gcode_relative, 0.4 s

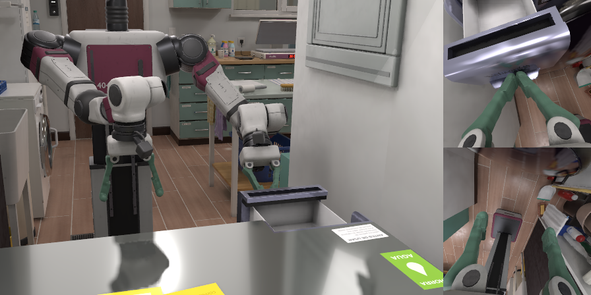R 547 -18 998, 0 0 -100, 0 -100 0, 100. L 574 280 967, 68 -2 -73, -3 -100 -1, 0. Camera 1504 -97 1362, -93 26 -27, 27 96 1

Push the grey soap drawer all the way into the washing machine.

T1 G91 G1 X0.0 Y-0.1 Z0.0
T2 G91 G1 X40.6 Y0.7 Z-0.7 A-0.2 B-1.5 C0.4 S0.1
